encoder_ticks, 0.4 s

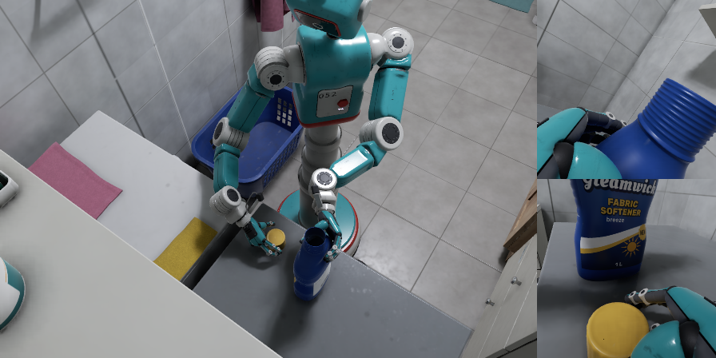R joints 14 37 4 84 81 -63 0, 372 -216 27, 0 71 -71, 100 0 0, 63, tips 10 -9 81, 15 70 82, 4 70 82, -7 26 41, -14 26 38. L joints 66 -13 -69 57 -33 -55 172, 493 -139 200, 70 -71 -3, -71 -70 -1, 48, tips 12 6 81, 13 -51 83, 5 -53 84, -8 -55 81, -19 -57 72. Torso joints 380. Camera 843 -252 1085, -52 4 -85, 16 98 -6
2202,2464,2096,3008,2965,1335,2052,63,10,-9,81,15,70,82,4,70,82,-7,26,41,-14,26,38,2794,1904,1258,2699,1673,1422,4000,48,12,6,81,13,-51,83,5,-53,84,-8,-55,81,-19,-57,72,380

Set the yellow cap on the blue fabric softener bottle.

2199,2462,2094,3018,2959,1338,2061,63,10,-8,81,15,69,82,4,70,82,-7,27,43,-14,26,39,2793,1905,1260,2701,1676,1422,4000,33,9,-26,79,14,-34,79,3,-29,76,-8,-45,79,-19,-55,72,380
